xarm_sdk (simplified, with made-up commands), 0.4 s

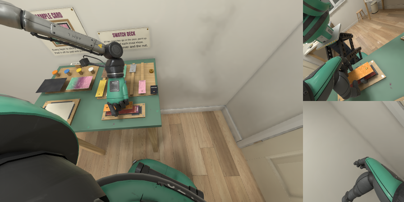R 502 -129 1256, 63 78 -4, 78 -62 11, 96, tips 15 -12 123, 21 106 124, 4 106 125, -13 107 122, -28 104 102. L 308 280 846, -2 5 -100, 90 43 0, 19, tips 17 -23 107, 17 -69 108, 6 -45 64, -10 -42 58, -21 -41 52. Base. Head 23 47. Camera 144 31 1244, 50 26 -82, 38 -92 -7
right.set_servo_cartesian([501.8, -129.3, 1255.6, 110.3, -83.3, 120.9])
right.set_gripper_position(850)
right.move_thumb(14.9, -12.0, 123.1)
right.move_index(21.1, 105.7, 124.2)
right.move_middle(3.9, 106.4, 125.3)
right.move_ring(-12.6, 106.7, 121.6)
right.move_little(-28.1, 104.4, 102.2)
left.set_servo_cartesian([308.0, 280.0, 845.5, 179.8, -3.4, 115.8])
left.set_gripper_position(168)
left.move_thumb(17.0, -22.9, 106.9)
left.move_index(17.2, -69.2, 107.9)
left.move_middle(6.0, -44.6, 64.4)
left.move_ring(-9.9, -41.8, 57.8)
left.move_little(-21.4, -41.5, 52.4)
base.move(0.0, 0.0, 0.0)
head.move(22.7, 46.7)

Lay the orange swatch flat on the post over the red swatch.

right.move_index(21.1, 105.6, 124.2)
left.set_servo_cartesian([307.1, 279.5, 838.5, 179.8, -3.4, 115.8])
left.set_gripper_position(31)
left.move_thumb(17.0, -26.6, 105.5)
left.move_index(18.0, -64.1, 106.0)
left.move_middle(6.0, -44.6, 64.3)
left.move_ring(-10.1, -41.2, 58.2)
left.move_little(-21.3, -40.7, 52.4)
base.move(-0.1, -0.1, 0.0)
